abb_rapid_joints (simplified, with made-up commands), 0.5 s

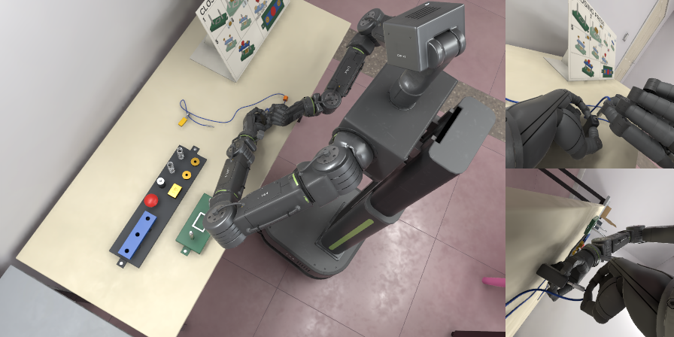R joints 43 38 -106 125 -63 -46 20, 360 43 84, 96 26 -14, -25 96 9, 0, tips 15 33 91, 16 44 92, 6 37 53, -8 36 47, -18 35 43. L joints 44 55 -93 110 3 7 120, 358 33 27, -35 -84 -41, -93 36 5, 7, tips 15 -25 91, 17 -50 93, 5 -38 52, -9 -36 47, -18 -35 43. Torso joints 725. Base. Camera 80 643 1292, 15 -32 -94, -79 -60 8
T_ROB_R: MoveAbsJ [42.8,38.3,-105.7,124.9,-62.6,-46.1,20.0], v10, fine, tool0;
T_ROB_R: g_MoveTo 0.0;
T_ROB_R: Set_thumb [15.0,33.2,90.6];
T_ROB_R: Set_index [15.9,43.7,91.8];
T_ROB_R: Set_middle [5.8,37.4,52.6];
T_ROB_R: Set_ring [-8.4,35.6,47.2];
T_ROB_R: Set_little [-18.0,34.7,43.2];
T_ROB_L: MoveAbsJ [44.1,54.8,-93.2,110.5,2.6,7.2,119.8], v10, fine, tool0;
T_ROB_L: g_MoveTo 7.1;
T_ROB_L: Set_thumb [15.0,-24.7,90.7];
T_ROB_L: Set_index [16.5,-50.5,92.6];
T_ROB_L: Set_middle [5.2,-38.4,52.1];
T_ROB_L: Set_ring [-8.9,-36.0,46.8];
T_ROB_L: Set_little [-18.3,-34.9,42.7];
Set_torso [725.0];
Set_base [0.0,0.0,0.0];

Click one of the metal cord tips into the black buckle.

T_ROB_R: MoveAbsJ [42.8,38.1,-105.7,124.8,-62.6,-46.1,20.0], v10, fine, tool0;
T_ROB_R: g_MoveTo 0.1;
T_ROB_R: Set_thumb [15.2,39.8,86.7];
T_ROB_R: Set_index [16.7,37.0,87.8];
T_ROB_R: Set_middle [5.8,36.9,52.9];
T_ROB_R: Set_ring [-8.5,35.8,46.9];
T_ROB_R: Set_little [-17.7,34.7,43.2];
T_ROB_L: g_MoveTo 0.0;
T_ROB_L: Set_thumb [16.0,-34.6,86.0];
T_ROB_L: Set_index [17.3,-40.4,86.7];
T_ROB_L: Set_middle [5.2,-38.5,52.0];
T_ROB_L: Set_ring [-9.1,-36.2,46.5];
T_ROB_L: Set_little [-18.0,-34.9,42.7];
